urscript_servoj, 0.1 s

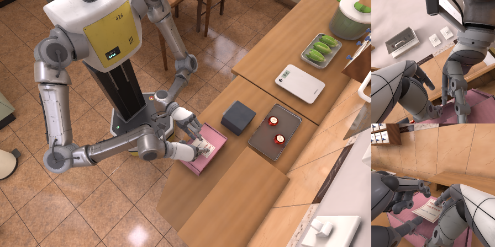R joints 37 46 -45 114 46 -45 59, 643 -76 67, -3 59 -81, 95 27 16, 66, tips 9 -5 134, 15 107 135, 6 47 80, -11 44 71. L joints 29 10 -59 99 -59 -69 84, 629 -58 105, 83 -9 -55, -55 -6 -83, 24, tips 14 -22 134, 16 -79 136, 7 -47 80, -11 -43 71. Torso joints 739. Base. Camera 806 -311 896, -29 31 -90, 74 67 -1
servoj([0.6496, 0.8056, -0.7911, 1.9915, 0.8076, -0.7868, 1.0272]) # right
rq_move(92) # right
set_thumb([0.009, -0.005, 0.134]) # right
set_index([0.015, 0.107, 0.135]) # right
set_middle([0.006, 0.047, 0.080]) # right
set_ring([-0.011, 0.044, 0.071]) # right
servoj([0.5144, 0.1825, -1.0346, 1.7238, -1.0213, -1.1989, 1.4748]) # left
rq_move(195) # left
set_thumb([0.014, -0.022, 0.134]) # left
set_index([0.016, -0.079, 0.136]) # left
set_middle([0.007, -0.047, 0.080]) # left
set_ring([-0.011, -0.043, 0.071]) # left
set_torso([0.739])
set_base([0.000, 0.000, 0.0000])

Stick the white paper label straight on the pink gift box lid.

servoj([0.6700, 0.8142, -0.7892, 2.0010, 0.8303, -0.8216, 1.0467]) # right
rq_move(86) # right
set_thumb([0.010, -0.008, 0.134]) # right
set_index([0.011, 0.108, 0.136]) # right
set_ring([-0.011, 0.044, 0.072]) # right
servoj([0.4842, 0.2166, -1.0500, 1.7948, -1.0165, -1.1788, 1.4552]) # left
set_ring([-0.011, -0.044, 0.071]) # left
set_base([0.000, 0.000, 0.0001])
